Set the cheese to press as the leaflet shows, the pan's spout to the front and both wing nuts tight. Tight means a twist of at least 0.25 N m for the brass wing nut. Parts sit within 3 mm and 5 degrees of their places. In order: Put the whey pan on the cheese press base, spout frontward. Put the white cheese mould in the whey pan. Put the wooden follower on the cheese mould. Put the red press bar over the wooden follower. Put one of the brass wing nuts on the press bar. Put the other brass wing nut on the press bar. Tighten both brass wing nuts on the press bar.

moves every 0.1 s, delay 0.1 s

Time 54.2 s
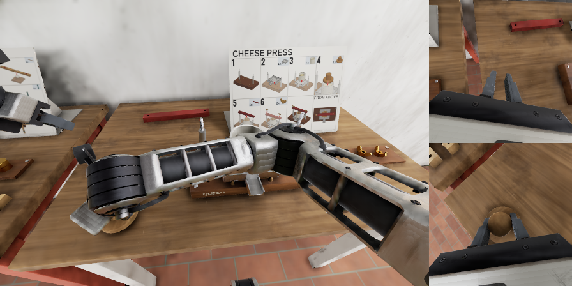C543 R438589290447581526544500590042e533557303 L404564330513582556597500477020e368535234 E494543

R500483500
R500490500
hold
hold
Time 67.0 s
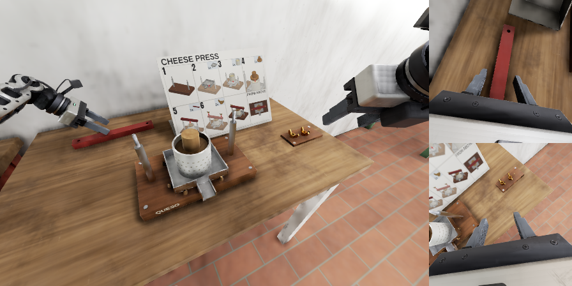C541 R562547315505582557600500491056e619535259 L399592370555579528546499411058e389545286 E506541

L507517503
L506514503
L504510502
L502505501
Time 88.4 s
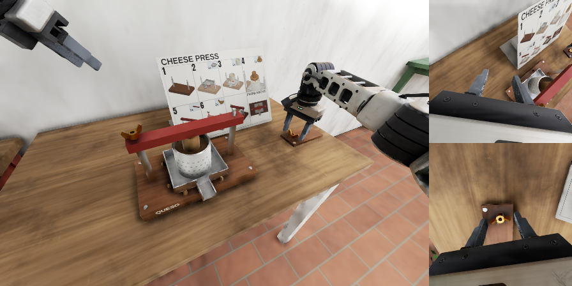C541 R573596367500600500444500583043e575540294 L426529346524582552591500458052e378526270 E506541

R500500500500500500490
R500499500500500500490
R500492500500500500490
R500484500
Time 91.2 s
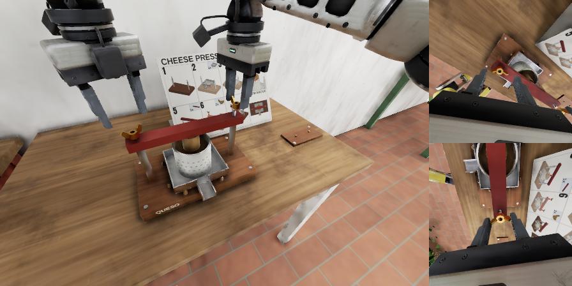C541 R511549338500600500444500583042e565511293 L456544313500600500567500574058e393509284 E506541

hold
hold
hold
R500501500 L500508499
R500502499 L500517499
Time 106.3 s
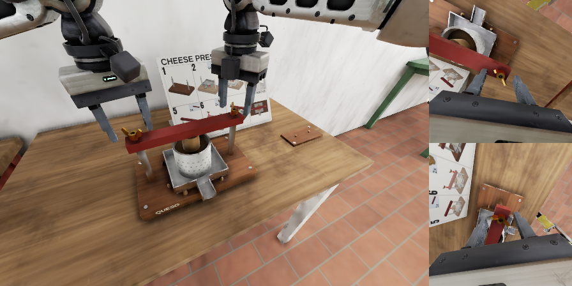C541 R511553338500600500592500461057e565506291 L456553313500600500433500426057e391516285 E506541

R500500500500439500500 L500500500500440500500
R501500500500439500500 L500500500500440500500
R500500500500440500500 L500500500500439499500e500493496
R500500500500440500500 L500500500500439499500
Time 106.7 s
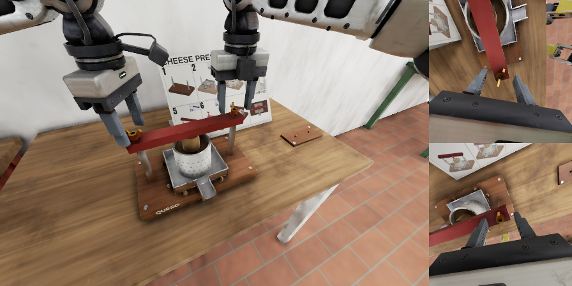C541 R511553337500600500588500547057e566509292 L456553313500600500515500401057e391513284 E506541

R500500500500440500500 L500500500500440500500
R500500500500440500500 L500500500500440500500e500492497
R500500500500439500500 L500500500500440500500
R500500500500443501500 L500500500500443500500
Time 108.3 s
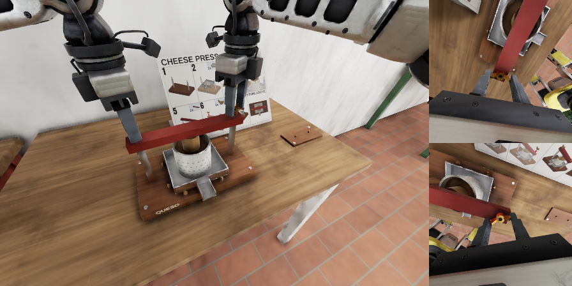C541 R511554337500600500574500567042e566510292 L456553313500600500537500407042e391513284 E506541

R500500502500563500500 L500501500500562500500
R500500502500563500500 L500501500500562500500
R500500502500562500500 L500501500501561500500
R500500502501562500500 L500501500501561500500e500506502
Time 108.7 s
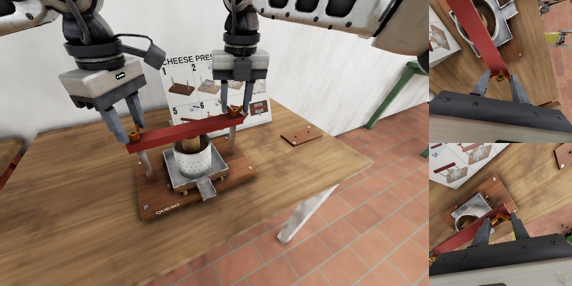C541 R511553337500600499599500484042e566507292 L456553313500600500451500413042e391515285 E506541

R501500502501563499500 L500501501501562500500
R501500502500563499500 L500501501501562500500
R501500502500563500500 L500501501500561500500e500506502
R501500502500558499500e496489495 L500501501500557500500
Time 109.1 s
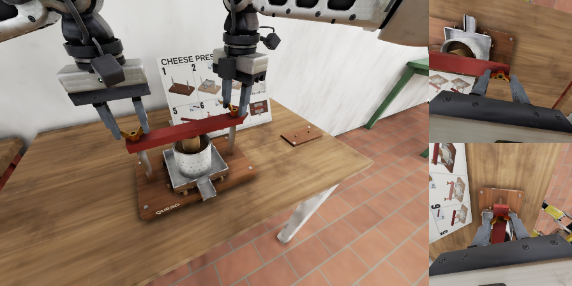C541 R510553337499600500549500413042e565504290 L456553313500600500401500484042e392518286 E506541

R502500501500537499500 L500500501500536500500
R502500501500515499500 L500500501500514500500
hold
hold
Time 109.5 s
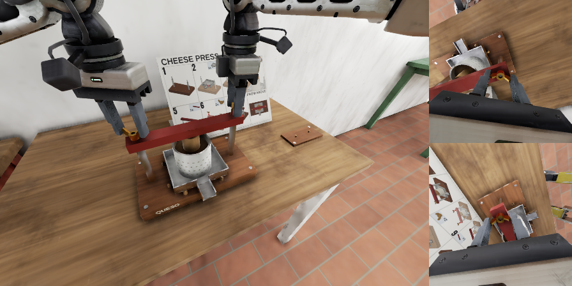C541 R510553337500600500518500402042e564502289 L456553312500600500402500517042e392519287 E506541

R502500501500501500515 L500500501501500500515
hold
hold
hold
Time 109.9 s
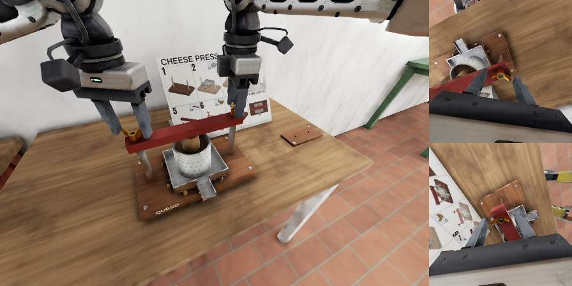C541 R511553337500600500517500402057e565502289 L456553313500600501402500517057e391519286 E506541

R500500500500496500500 L500500499500495500500
R500500500500475500500 L500500500500475500500
R500500500500453500500 L500500500499453500500
R500500500500442500500 L500500500499442499500
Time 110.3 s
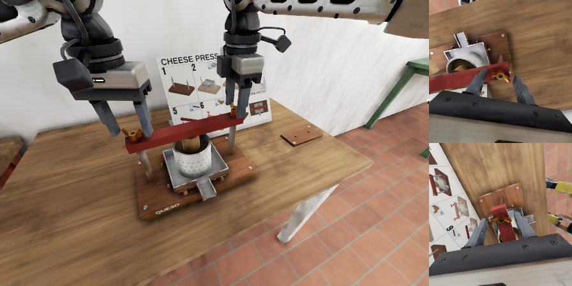C541 R511553337500600500550500413057e565503290 L456553313500600500402500483057e392518286 E506541

R500500500500440500500 L500500500500440499500e499492496
R500500500500440500500 L500500500500440500500
R500500500500440500500 L500500500500440500500
R500501500500440500500 L500500500500440500500e500493497
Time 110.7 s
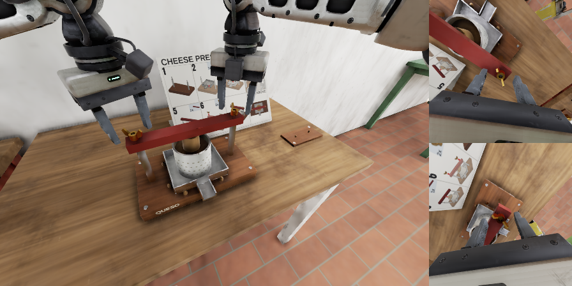C541 R511553337500600499599500483057e566507291 L456553313500600500451500413057e391515285 E506541

R500500500501440500500 L500500500500439500500
R500500500501440500500 L500500500500439500500
R500500500500440500500 L500500500500440500500e500492496
R500500500500439500500 L500500500500440499500
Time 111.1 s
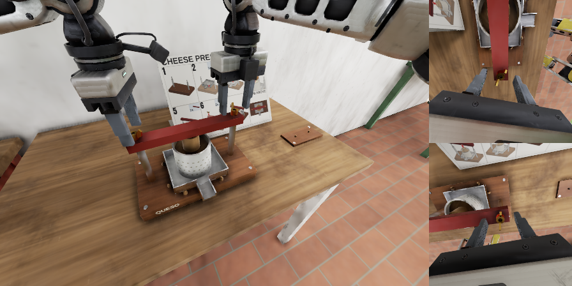C541 R511553337500600500576500565057e566510292 L456553313499600500536500407057e391512284 E506541

R500500500500439500500 L500500500500440499500
R501500500500440500500 L500500500500440500500e500492497
R500500500500444500500 L500500500500443500500
R500500500500461500500 L500500500500461500500
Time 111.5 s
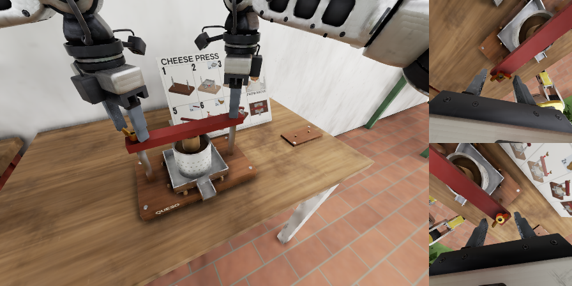C541 R511554337500600500500500600057e566513293 L456553313500600500594500467057e391509282 E506541

R500500500500481500460 L500500500500481500460
R500500500500494500460 L500500500500494500460
R500500500500499500460 L500500500500499500460
R500500501500500500490 L500500500500500500490
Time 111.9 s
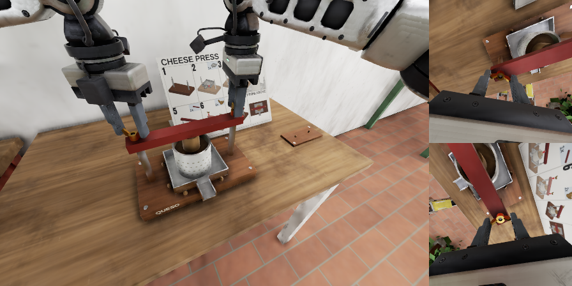C541 R511554337500600500482500598042e566513294 L456553313500600500599500484042e391509282 E506541

R500500501500505500490 L500500500500505500490
R500500501500525500490 L500500500500525500490
R500500501500548500500 L500500500500548500500e500505502
R500500501500560500500e499492497 L500500500500559500500
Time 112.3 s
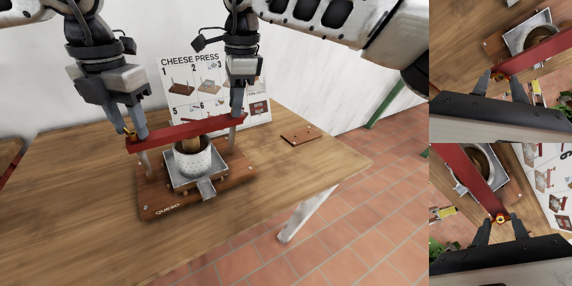C541 R511553337500600500516500599042e566512293 L456553313500600500587500450042e391510283 E506541

R500500501500562500500 L500500500500561500500
R500500501500562500500 L500500500500561501500
R500500501500563500500 L499500500500561501500e500505503
R500500501500563500500 L499500500501561500500
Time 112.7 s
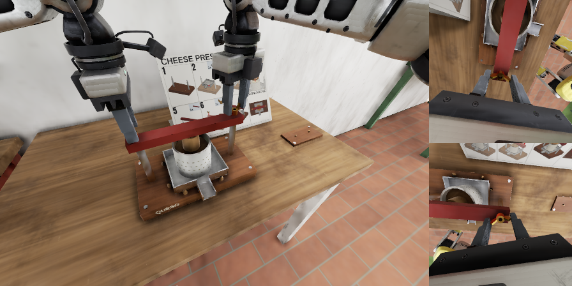C541 R511553337500600500587500549042e566509292 L456553313500600500516500401042e391513284 E506541

R500500501500563500500 L499500500501562500500
R500500501500562500500 L499500500501562500500e500506502
R500500501500562500500 L499500501501561500500
R501500501500563500500 L500500501501561500500
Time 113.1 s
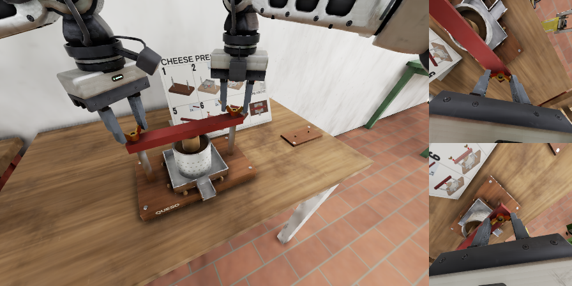C541 R511554337500600500593500463042e565506291 L456553312500600500433500426042e391516285 E506541

R501500501500563500500 L500500501501561500500e500506502
R501500501500562500500 L500500501501561500500
R501500501500558500500 L500500501501558500500
R501500501500537500500e497492497 L500500501501537500500
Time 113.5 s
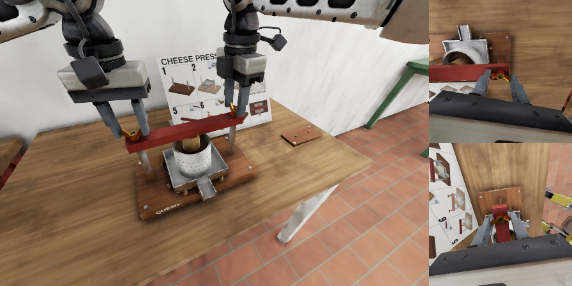C541 R511553337500600500530500405042e565503290 L456553312500600500400500505042e392519287 E506541

R501500501500514500500 L500500501500514500500
R501500501500503499500
hold
hold
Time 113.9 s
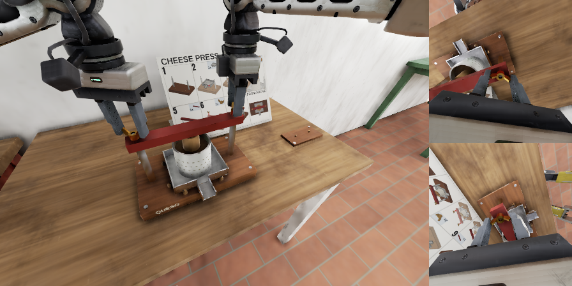C541 R511553337500600500517500402042e564502289 L456553312500600500402500517042e392519287 E506541

R501500501500500500515 L500500501501499500515
hold
L501500500500500500500
hold
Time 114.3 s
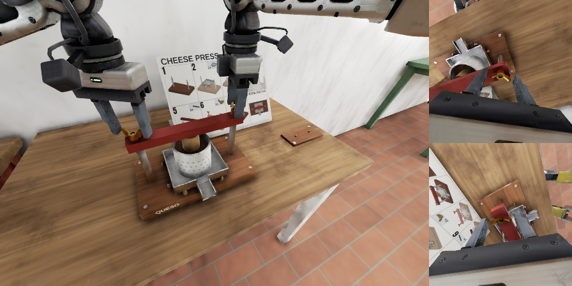C541 R511553338500600500517500401057e564502289 L456553313500600501401500517057e392519287 E506541

R500500499500496500500 L500500500500496500500
R500500500500475500500 L500500500500475500500e499495498
R500501500500453500500 L500500500500453499500
R500501500500442500500 L500500500500442499500
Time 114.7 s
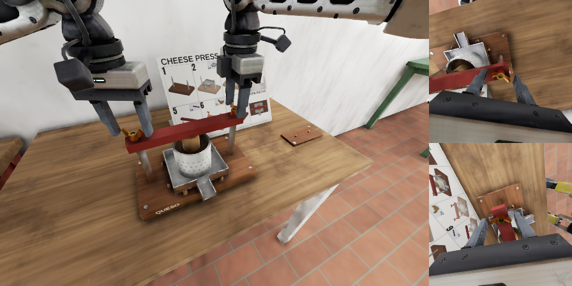C541 R511554338500600500550500413057e565503290 L456553313500600501402500482057e391518286 E506541

R500500500500440500500 L499500500499440500500e499492496
R500500500500440500500 L500500500499440500500
R500500500500440500500 L500500500500440500500
R500500500500440500500 L500500500500440500500
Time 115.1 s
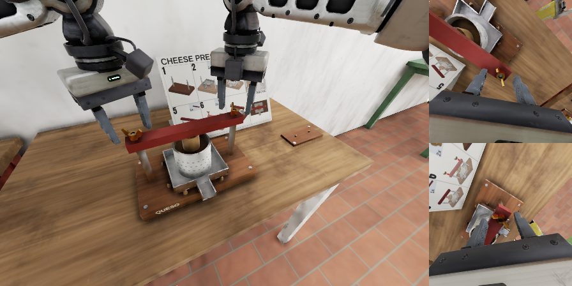C541 R511553337500600500599500483057e566507292 L456553313500600500451500413057e391515285 E506541

R500499500500440500500 L500500500500439500500e499492496
R500500500500439500500 L500500500500439500500
R500500500500439500500 L500500500500440500500
R500500500500440500500 L500500500500440500500
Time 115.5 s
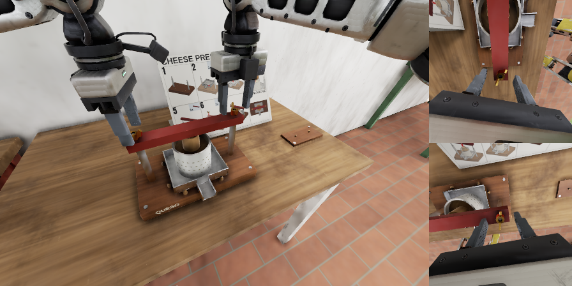C541 R511553337500600500575500566057e566510293 L456553313499600500536500407057e391512284 E506541

R500500500500440500500 L500500500500440500500e500491496
R500500500500440501500 L500500500500440500500
R500500500500443501500 L500500500501443500500
R500501500500461500500 L500500500501461500500
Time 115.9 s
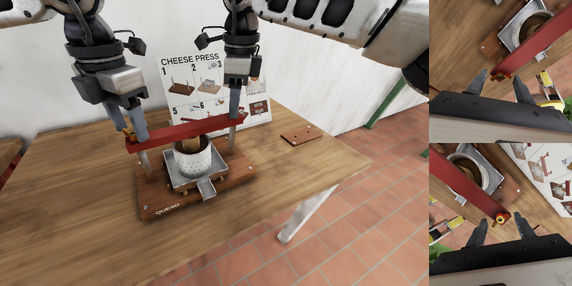C541 R511554337500600500499500600057e566513293 L456553313500600500594500467057e391509282 E506541

R500500500500482500460 L500499500500482500460
R500500500500494500460 L500500500500494500460
R500500500500499500460 L500500500500499500460
R500500501500500500490 L500500500500500500490
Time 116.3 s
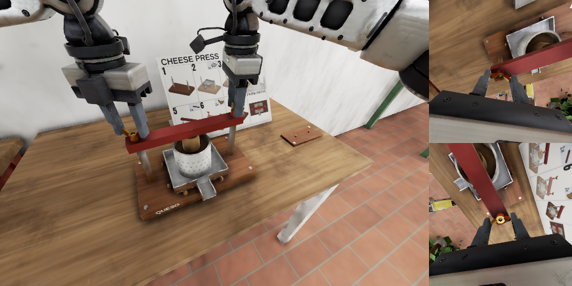C541 R511554337500600500482500598042e566513294 L456553313500600500599500483042e391509282 E506541

R500500501500504500490 L500500500500504500490
R500500501500525500490 L500501500500525500490e500501500
R500500501500548500500e499492498 L500501500500548500500
R500500501500560500500 L500501500500559500500
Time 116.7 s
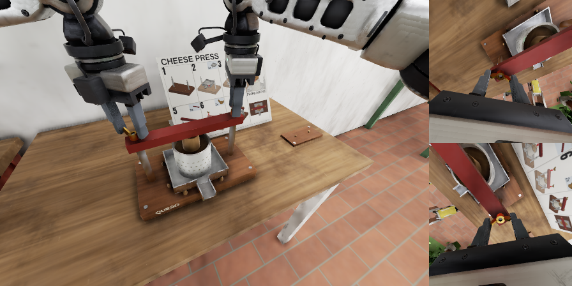C541 R511553337500600500516500599042e566512293 L456553313500600500587500450042e391510282 E506541

R500500501500562500500 L500501500500561500500
R500500501500562500500 L500501500500561501500
R500500501500563500500 L500501500500561501500e500506503
R500500501500563500500 L500501500500562500500
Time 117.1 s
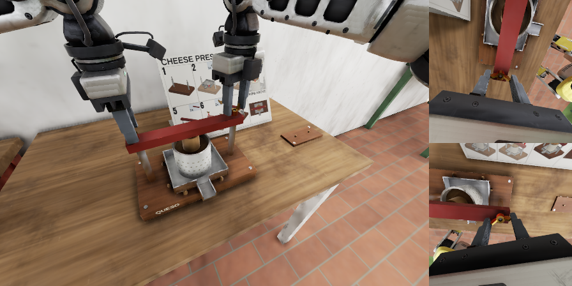C541 R511554337500600500587500549042e566509292 L456553313500600500516500401042e391513284 E506541

R500500501500562500500 L500501500500562500500
R500500501500562500500 L500501500501561500500e500506502
R500500501500563500500 L500501500501561500500
R501500501500563500500 L500501501500562500500
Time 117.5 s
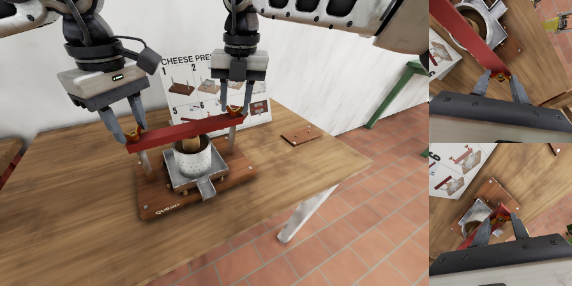C541 R511554337500600500593500462042e566506291 L456553313500600500433500426042e391516285 E506541

R501500501500562500500 L500501501500562500500e500505502
R501500501500562500500 L500501501500561500500
R501500501500558500500 L500501501501557500500
R501500501500537500500 L500501501501536500500
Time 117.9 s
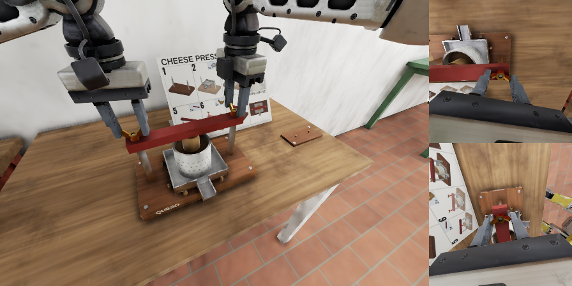C541 R511554337500600500530500405042e565504290 L456553313500600500400500504042e392519286 E506541

R501500501500515500500 L500501501500514500500
hold
hold
R501500501500500500515 L500501501500500500515
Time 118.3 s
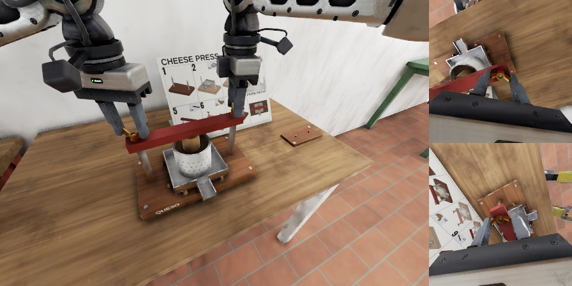C541 R511554337500600500518500402042e565503290 L456553313500600500401500517042e392519287 E506541

hold
hold
hold
R500500499500496500500 L500499499500495500500
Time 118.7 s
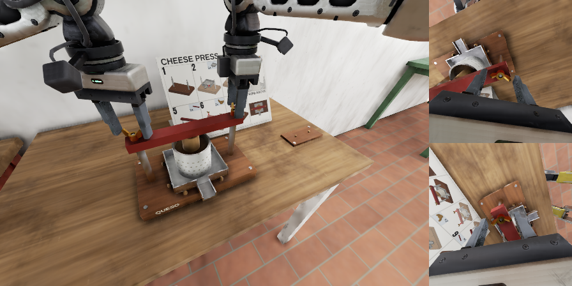C541 R511554338500600500518500402057e565503290 L456554313500600500402500517057e392519287 E506541

R500500500500476500500e499500500 L500499500500475500500
R500500500500453499500 L500500500500453500500
R499500500500442500500 L500500500500442500500e498492496
R499501500500440500500 L500500500500440500500
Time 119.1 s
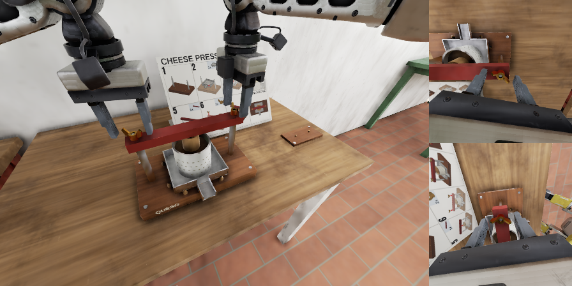C541 R511553337500600500568500426057e565504290 L456553313500600500408500462057e391517286 E506541

R501501500500440500500 L500500500500440500500
R500500500500440500500 L500500500500440499500
R500500500500440500500 L500500500500439499500e499493496
R500500500500439500500 L500500500500439500500
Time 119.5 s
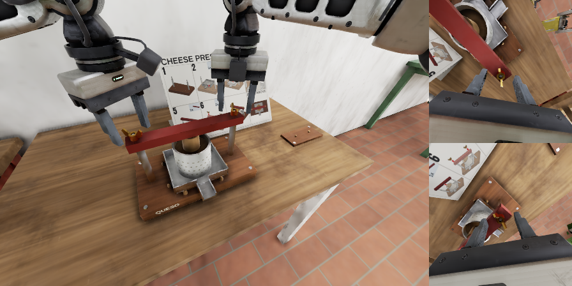C541 R511554337500600500600500505057e566508292 L456554313500600500471500404057e391515285 E506541

R500500500500439500500 L500500500500440500500
R500500500500440500500 L500500500500440500500e500491496
R500500500500440500500 L500500500500440500500
R500500500500440500500 L501499500500440500500
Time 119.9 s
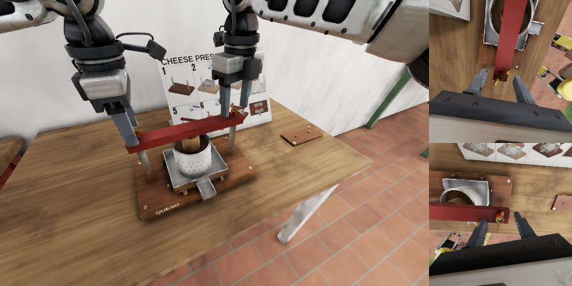C541 R511554337500600500559500581057e566511293 L456554313500600500556500417057e391511283 E506541

R500500500500440501500 L500500500500440500500
R500500500500443500500 L500500500500443500500e500492496
R500500500500461500500 L500500500500461499500
R500500500500482500460 L500500500500481500460
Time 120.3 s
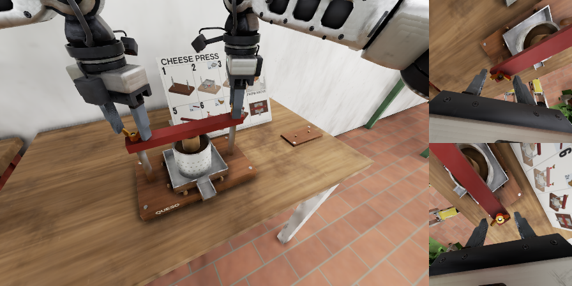C541 R511554337500600500487500599057e566513294 L456553313500600500598500478057e391509282 E506541

R500500500500494500460 L500500500500494500460
R500500500500499500460 L500500500500499500460
R500500501500500500490 L500500500500500500490
R500500501500504500490 L500500500500505500490
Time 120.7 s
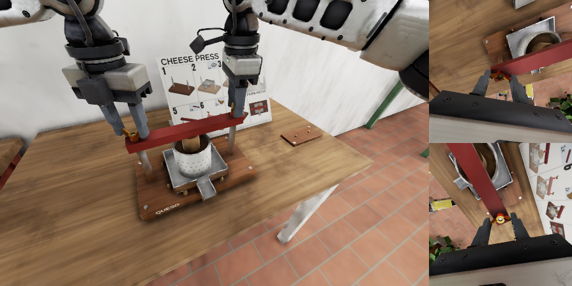C541 R511554337500600500482500598042e566513294 L456554313500600500599500484042e391509282 E506541

R500500501500525500490 L500500500500525500490
R500500501500548500500 L500500500500548500500
R500500501500560500500 L500500500500559500500e500506503
R500500501500562500500e500491497 L500500500500561500500
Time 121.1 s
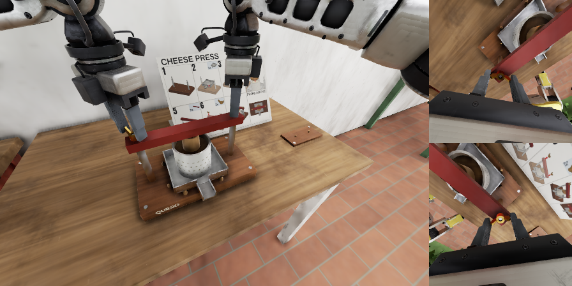C541 R511554337500600500538500593042e566512293 L456554313500600500574500433042e391511283 E506541

R500500501500562500500 L500500500501561500500
R500500501500563500500 L500500500501561500500
R500500501500563500500 L500500500501561500500
R500500501500562500500 L500500500501562501500e500505502
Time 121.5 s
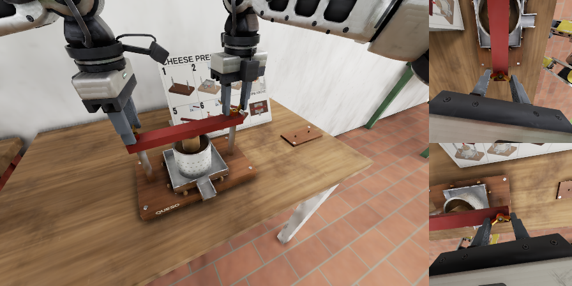C541 R511554337500600500596500528042e566509292 L456554312500600500494500400042e391515285 E506541

R500500501500562500500 L500500500501562501500
R500500501500563500500 L500500501501561500500
R501500501500563500500 L500500501500561500500e499506502
R501500501500562500500 L500500501500561500500
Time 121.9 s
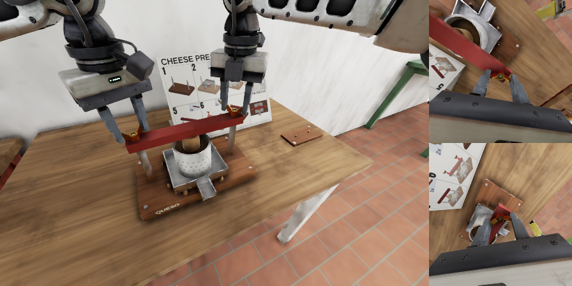C541 R511554337500600500582500443042e566506291 L456554312500600500418500443042e392517286 E506541

R501500501500562499500 L500500501500562500500
R501500501500558499500 L500500501500558500500e499505501
R501500501500538500500e497492497 L500500501500536500500
L500500501500513500500
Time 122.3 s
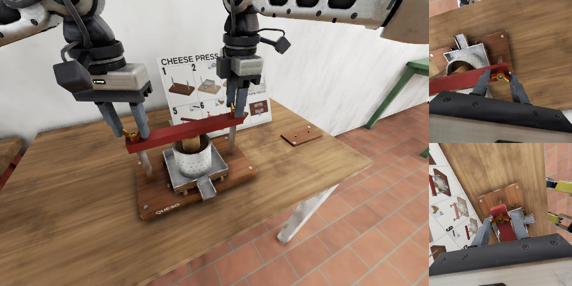C541 R511554337500600500520500402042e565503290 L456554312500600500401500515042e392519287 E506541

hold
hold
R501500501500501499515 L500500501500500500515
hold
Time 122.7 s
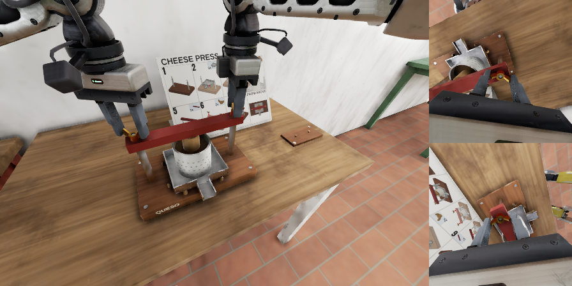C541 R511554338500600500518500402057e565502290 L456554313500600500401500517054e392519286 E506541

R500500500500500500500
hold
R500500500500496500500 L500500500500496500500
R500501500500475500500 L500501500500475500500
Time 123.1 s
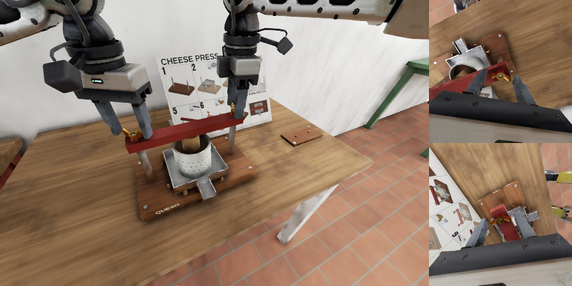C541 R511554338500600500520500402057e565502290 L456554313500600500401500515057e392519286 E506541

R500501500500453500500 L500501500500453500500
R500501500500443500500 L500501500500442500500
R500501500500441500500 L500501500500440499500e498494496
R500502500500440500500 L500501500500440499500
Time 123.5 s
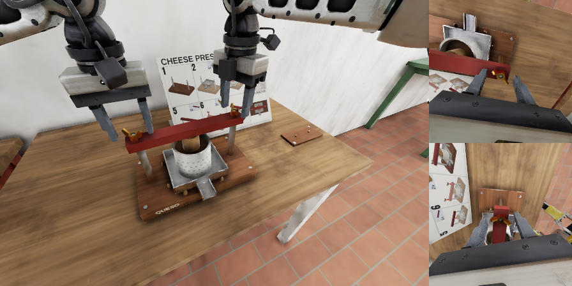C541 R511554337500600500582500442057e566506291 L456554313500600500418500442057e391517286 E506541

R500502500500440500500 L500501499500440500500
R500501500500440500500 L500501500500440500500e500492497
R500501500500440500500 L500501500500440500500
R500501500500440500500 L500501500500440500500
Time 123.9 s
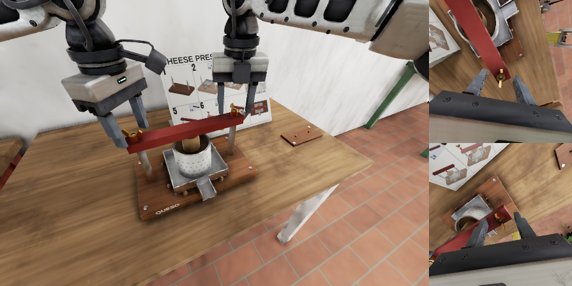C541 R511555337500600500597500526057e566510292 L456555313500600500492500400057e391514284 E506541

R500502500500440500500 L500501500500440500500
R500501500500440500500 L500501500500440500500e500492496
R500501500500440500500 L500501500500440499500
R500501500500439500500 L500501500500440500500
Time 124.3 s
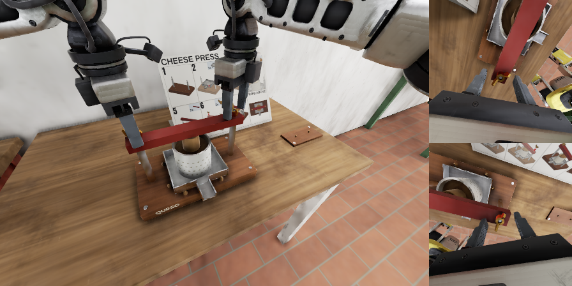C541 R511555337500600500541500591057e566512293 L456555313500600500572500431057e391512283 E506541

R500501500500439500500 L500501500500440500500
R500501500500440501500 L500501500500440500500e500491496
R500501500500440500500 L500501499500440500500
R500501500500440500500 L501501500500440500500
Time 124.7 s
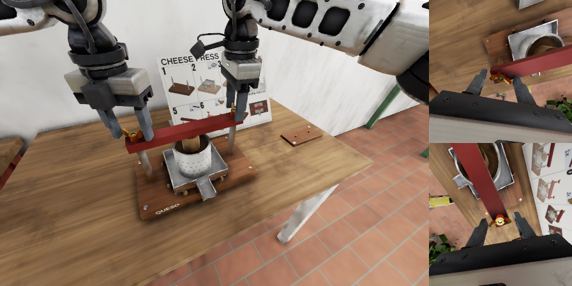C541 R511556338500600500456500590057e567515294 L456556313500600500599500511057e391509282 E506541

R500501500500440500500 L500501500500440500500
R500500500500440500500 L500500500500440500500e501491495
R500500500500444500500 L500499500500443500500
R500500500500462500500 L500499500500461500500
